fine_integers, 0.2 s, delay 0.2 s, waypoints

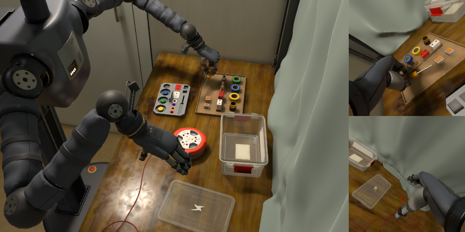R 489 -312 383, 0 0 -100, 100 0 0, 96, tips 15 -12 123, 21 106 124, 4 106 125, -13 107 122, -28 104 102. L 531 441 79, 5 0 -100, -98 18 -5, 2, tips 15 -35 124, 16 -59 125, 7 -45 63, -10 -41 57, -21 -40 52. Base. Camera 646 -854 1123, -16 68 -72, 98 19 -4
48927,-31245,38277,-22212,-22207,-4,9600,1493,-1204,12306,2112,10564,12424,394,10632,12533,-1255,10667,12163,-2814,10436,10223,53106,44057,7886,-19923,23809,-549,152,1500,-3510,12429,1572,-5855,12514,663,-4471,6342,-1015,-4126,5699,-2146,-4023,5166,0,0,0

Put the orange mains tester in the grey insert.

49009,-31171,38274,-22212,-22208,1,9600,1492,-1200,12307,2112,10562,12425,393,10631,12533,-1256,10666,12164,-2815,10434,10224,52031,42071,7964,-16053,26669,-743,57,1694,-5113,11906,1805,-4306,11936,660,-4486,6314,-962,-4078,5742,-2107,-4025,5152,-4,0,-3
